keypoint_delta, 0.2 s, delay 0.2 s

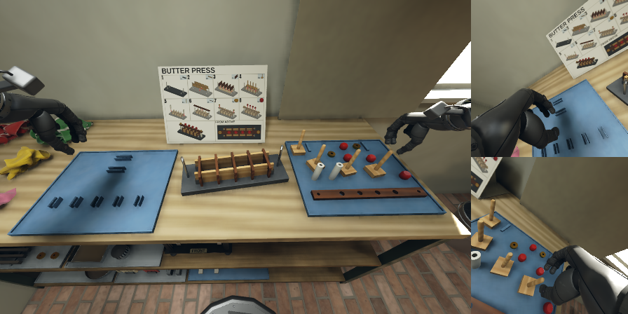R 478 357 392, 0 100 0, -1 0 100, 28, tips 15 25 125, 24 68 125, 6 69 126, -10 41 66, -21 39 60. L -377 259 303, 0 100 0, 16 0 -99, 26, tips 15 -26 124, 24 -67 126, 7 -68 125, -10 -40 66, -21 -39 60. Base. Head 6 37. Camera 498, -1 72 70, 100 2 0

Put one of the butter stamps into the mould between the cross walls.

R500511500501500504501500495t500500500i500501500m500500500r500500499l500500500 L500500500499500505500500496t500501500i500500500m500500500r500500500l500500499 B500500500
